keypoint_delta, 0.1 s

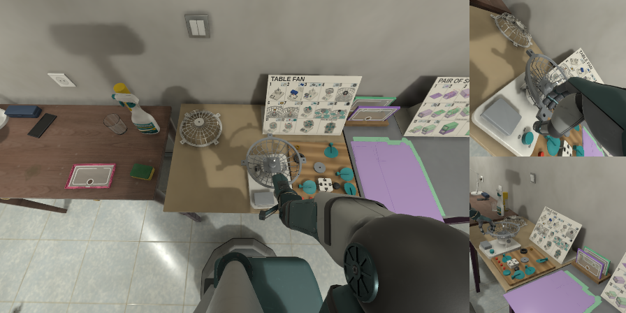R 166 723 196, 13 99 5, -5 -5 100, 38, tips 16 19 124, 22 72 125, 5 73 125. Base. Head 90 65. Camera 884, 0 91 42, 100 0 0

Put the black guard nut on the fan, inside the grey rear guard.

R500500500500500494500500505t500497500i499503500m499503500 B500500500
